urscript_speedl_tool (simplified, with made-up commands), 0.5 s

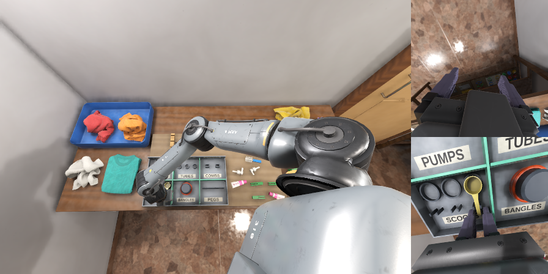R -207 890 69, 0 100 0, 100 0 2, 19. L -316 751 -343, 0 100 0, -87 0 49, 94. Base. Camera 930, 0 90 43, 100 0 0

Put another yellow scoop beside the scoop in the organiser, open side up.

right: speedl(in_tool([0.024, 0.040, -0.078, 0.00, 0.00, 0.05]), a=5)
right: rq_move(204)
left: speedl(in_tool([0.000, 0.000, 0.000, 0.00, 0.00, 0.00]), a=5)
left: rq_move(0)
set_base([0.000, 0.000, 0.000])
